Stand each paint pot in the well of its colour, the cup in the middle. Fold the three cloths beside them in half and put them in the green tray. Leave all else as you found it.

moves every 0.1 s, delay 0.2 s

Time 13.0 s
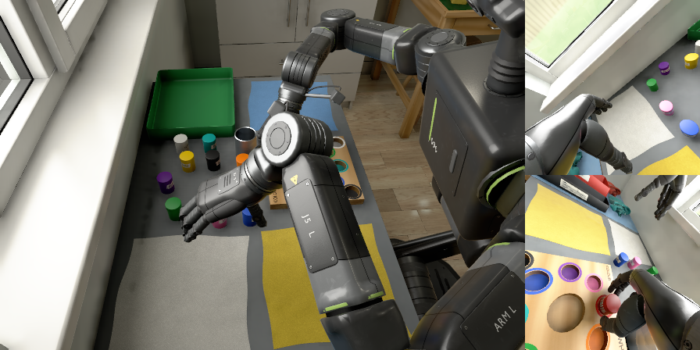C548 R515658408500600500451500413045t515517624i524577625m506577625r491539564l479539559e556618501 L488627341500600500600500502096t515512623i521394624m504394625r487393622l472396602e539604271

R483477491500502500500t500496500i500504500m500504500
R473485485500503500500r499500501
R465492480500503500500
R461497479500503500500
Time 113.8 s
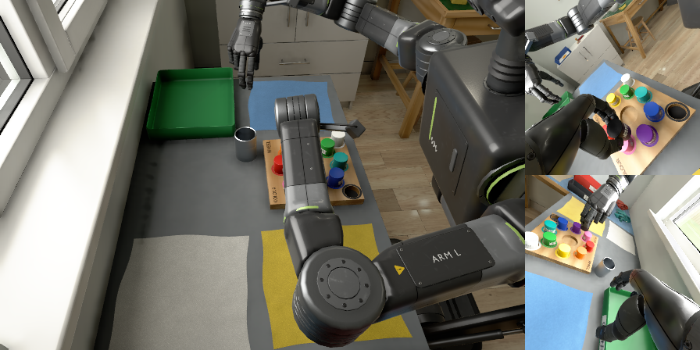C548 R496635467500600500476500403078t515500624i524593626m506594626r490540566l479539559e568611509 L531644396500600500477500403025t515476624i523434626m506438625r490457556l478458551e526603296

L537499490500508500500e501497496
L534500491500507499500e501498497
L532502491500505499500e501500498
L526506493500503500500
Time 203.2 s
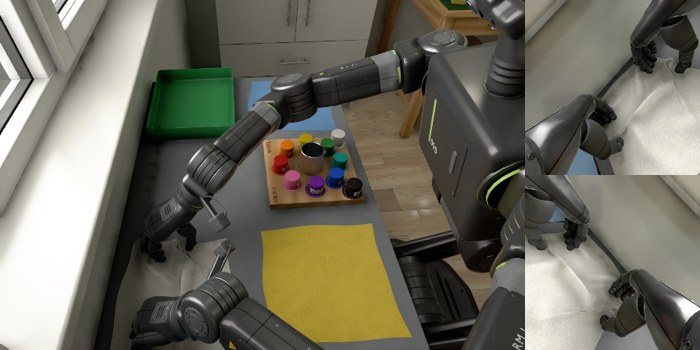C548 R457667351499600499407499463042t516518624i521574625m504576625r488575622l472577609e522625428 L462667311499600500598501479037t515478624i521426625m504425625r488424622l472422609e551612260

R501499501500500500500m500499500r500499500 Lt500501500i500502500m500502500r500501500l500502500
R501500501501500499500t499498500i500499500r500499500 L501499501499500499500t500498500i500502500m500501500r500503500l500504500
R501500501501500498500 Lt501490499i500505499m500502499r500506500l500506500
Lt501482497i500509498m500503499
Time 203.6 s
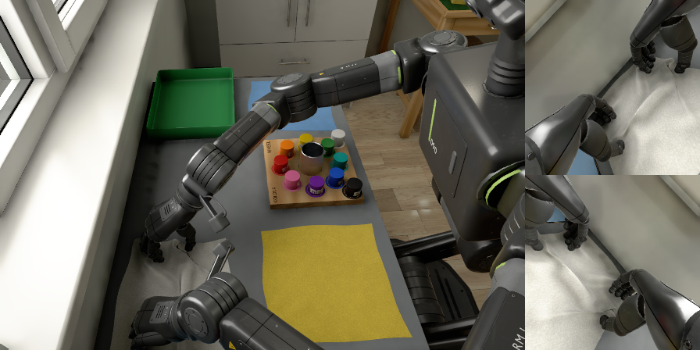C548 R457667351500600500407500463044t516518625i521577625m504577625r488577622l472579609e522625427 L462667311499600500598501479041t515481624i521425626m504426625r488425622l472423609e551612260

Rt500502500i500497500m500498500r500498500l500497500 Lt502476493i500513497m500506498l500503500
R503500501t501509499i500496500r500495500l500494500 Lt502478493i499512498m500507499r500503500l500503500
R504500502t501521496i500491499m500495499 L502498501t501489497m500506500r500504500l500504500
R504500502t502531491i500484497m500491498r500496500l501496500 L503498500t498519506i500492503m500498502r500499500l500499500
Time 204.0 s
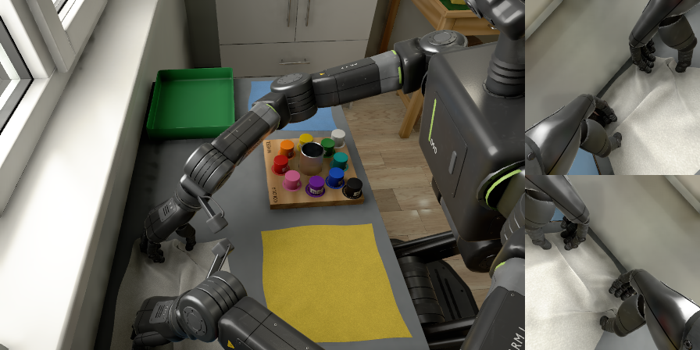C548 R457667351501600500407501463045t515517625i521576625m504577625r488576622l472579609e522625427 L462667310500600500598500479018t516464621i521434624m504429624r488430622l472428609e551612260

R504499502t503529490i500482496m500490498r500496500l501496500 L504498500t498521507i501492503m500498502r500499500l500499500
R504499502t502518493i500486496m500491498r500494500l500495500 L503499500
R503498502t501507498i500492498m500493499r500493500l500493500 L503499500t499504501i501500500m500502500r500502500l500502500
R503499502t500501501i499494499m500496500r500494500l500494500 L503499501i500501500m500503500
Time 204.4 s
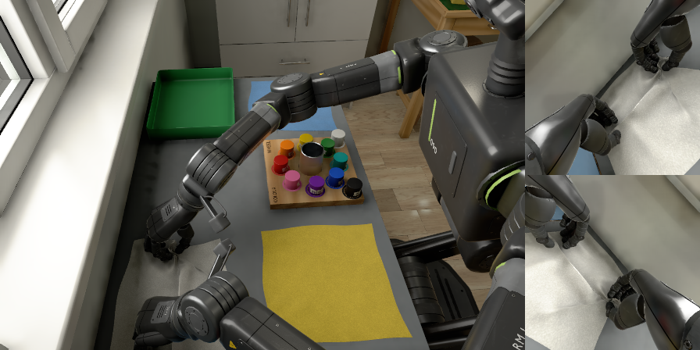C548 R458667351501600501407501463001t517548617i521562623m504567623r488570622l473571609e522625428 L463667310500600500598500479024t515472624i521433625m504431625r488431622l472429609e551612259

R503498502i499493499m500496500r500495500l500495500 L504499501t500497500i500503500m500504500r500504500l500503500
R504499502r500496500l500496500 L504499500t501491498i499504499m500501499r500505500l501505500
R504499502t500504499i500491498m500496500r500496500l500497500 L504500500t502482495i499509497m500503498r500505500l501505500
R504499502t500504499i500492498l500498500 Lt500499500i500503500m500503500r500502500l500502500
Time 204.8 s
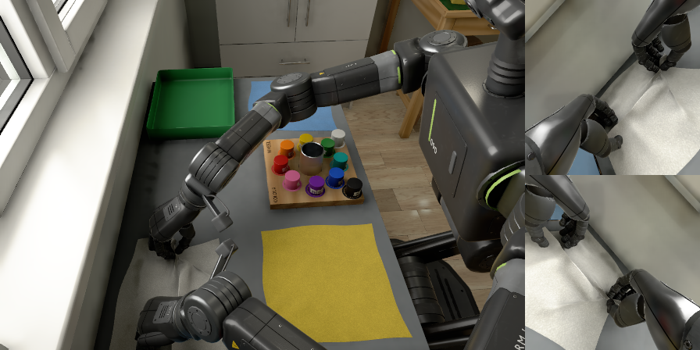C548 R459667352501600500407501463000t517547619i520561624m504563624r488562622l472564609e522625429 L464667310500600500598500479022t515472624i521434626m504435625r488434622l472432609e552612259

R503499502t500503500r500498500l500498500 L502499501t500499500i500502500m500502500r500503500l500503500
Rt499501500i500493498r500498500l500498500 Lt499509503i501496502m500498501r499500500l500501500
Rt499498502i500495499 Lt500502501i500499500m500500501r500501500
Rt499496502i500497499m500498500r500498500l500498500 Lt501491497i500505498m500503499r500503500l500503500
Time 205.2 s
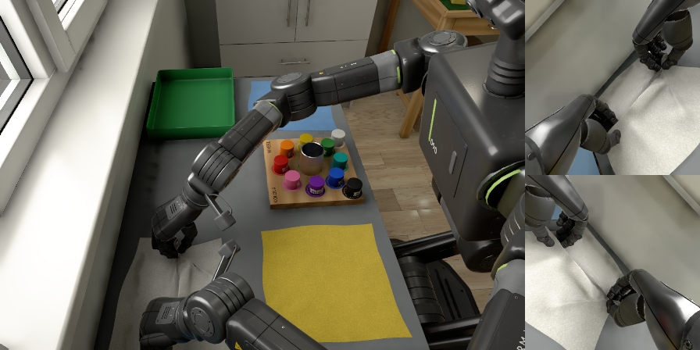C548 R460667352501600500407501463000t517546619i521561625m504562625r488559622l472561609e522626430 L465667310500600500598500479011t516465623i521439625m504437625r488438622l472436609e552612259

Rt499494503i500498500m500499500 L501499501t500501500i500499500m500502500r500498500l500498500
Rt499495502i500500501 Lt499504501i500498501
Rt499496502r500499500 Lm500500501r500497500
Rt499497501r500498500l500499500
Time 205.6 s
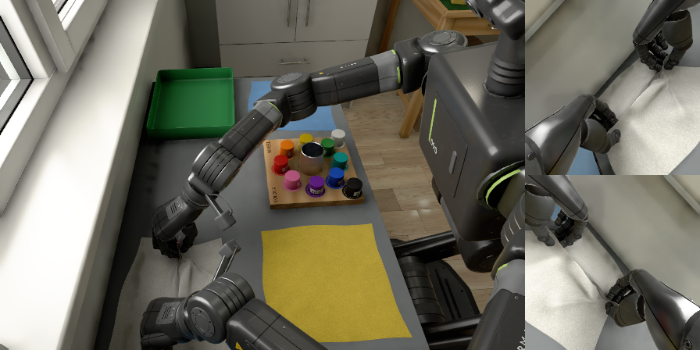C548 R460667352501600500407501463003t516541622i521559624m504560624r488557622l472559609e522626430 L465667310500600500598500479007t516462622i521441624m504438625r487440622l472438609e552612258

Rm500499501l500498500
hold
Rt500504499i500498499m500498500r500499500 Lt500496500i500503500m500504500r500504500l500504500
Rt501515495i500493497m500495498 L500499501t500495500i500504500m500505500r500505500l500505500
Rt503525489i499487495m501492497 L499499501i500504500m500505500r500505500l500505500
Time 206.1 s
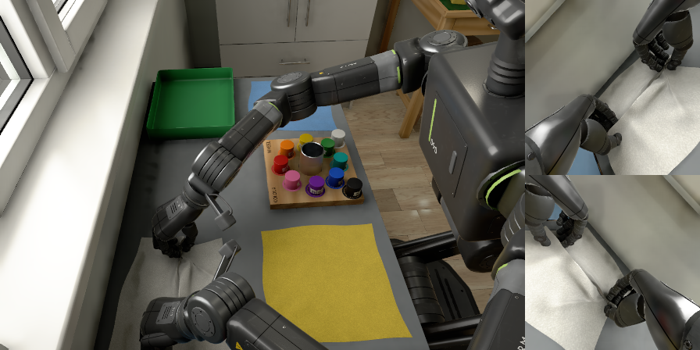C548 R460667352501600500407501463007t515537624i521558625m504560625r488555622l472557609e522626430 L465667310500600500598500479015t515469624i521438625m504438625r487437622l472435609e552612258

Rt504527486i499485494m501492496 Lt500496500i500504500m500506499r500505500l500505500
Rr500499500l500499500 Lt500496500i500504500m500506499r500505500l500505500
Rm500493497 Lt500496500i500504500m500505500r500506500l500505500
Ri499483493r500498499 Lt500496500i500506500m500504500r500506500l500505500
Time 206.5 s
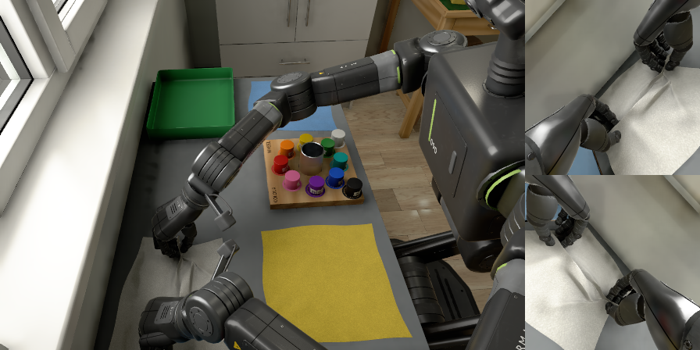C548 R460667352501600500407501463000t516543622i520558625m504557624r487555622l472557609e522626430 L464667310500600500598500479004t515463624i521443625m504444625r487444622l472442609e552612259

Rl501499500 Lt500496500m500505500r500506500l500505500
Rt504526487m500492497 Lt500494500i500508499m500505500r500505500l501505500
Rr500499500 Li500508498m500506500
Lt501487496i499509497m500504498
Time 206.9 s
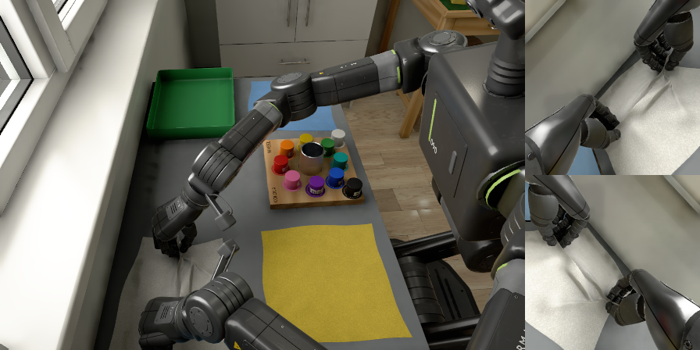C548 R460667352501600500407501463000t515543622i519558625m504557624r487554622l472556609e522626430 L464667310500600500598500479000t515462625i521445627m504448626r487450622l472448609e552612259

R501499501t504526486i501482493r500498500l500499500 Lt503472489i498516494m501508496l500501500
Lt504461481i497522490m501511493
Lt505461480
Rt504527486 Li498522490
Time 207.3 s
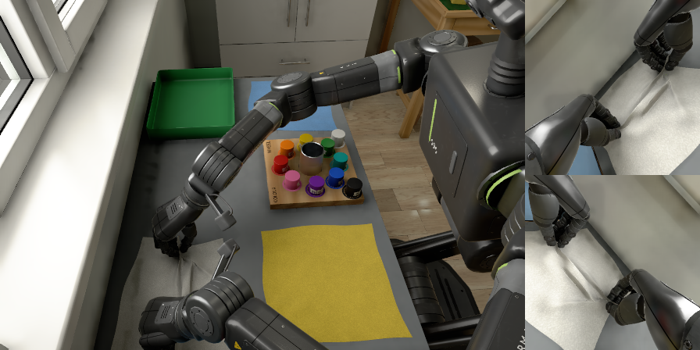C548 R461667352501600500407501463000t515543622i519558625m503556625r487553622l473554609e522626430 L465667310500600500598500479000t515461626i520448626m504449626r487453622l473451609e552612259

hold
Lt505462481
Rm501492496
Ri501481492
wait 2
R501498501 L501499500
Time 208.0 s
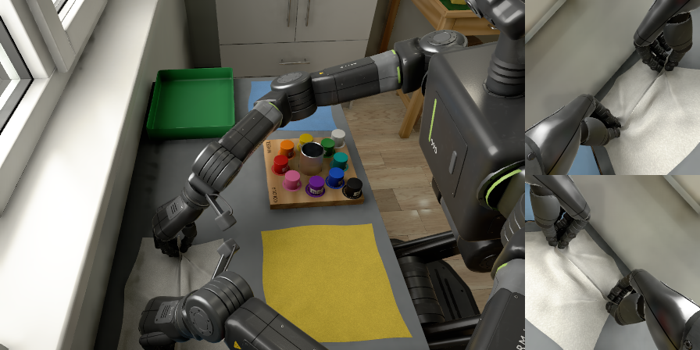C548 R461667352501600500407501463000t515543622i519558625m504556625r487553622l473554609e522626430 L465667310500600500598500479000t514460625i522448626m502450626r487453622l472451609e552612259

R501495501 L501496500
R501492501 L501493500
R501490502 L501491500
R501489502 L501489500
R501488502 L501487500
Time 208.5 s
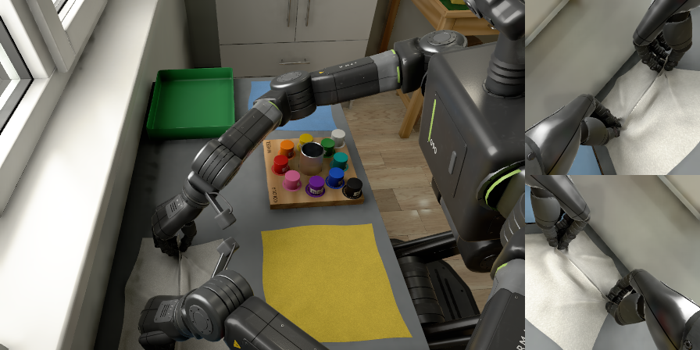C548 R461665352501600500407501463000t515543622i520558625m504556625r487553622l473554609e522625430 L465665310500600500598500479000t514458625i522448626m502450626r487453622l472451609e552611259

R501486502 L501485500
R500485502 L501484500
R500484502 L501484500
R500485502 L501485500
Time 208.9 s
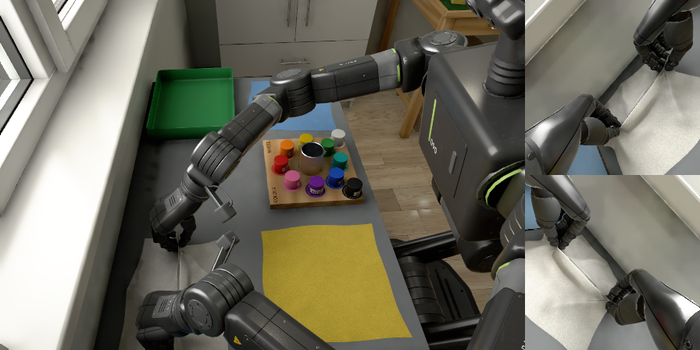C548 R461661352501600500407501462000t515543622i520558625m504556625r487553622l473554609e522623430 L465661310500600500598500479000t514457625i523448626m501450626r487453622l472451609e552610258

R501489502 L501489500
L501493500i496523489
hold
hold
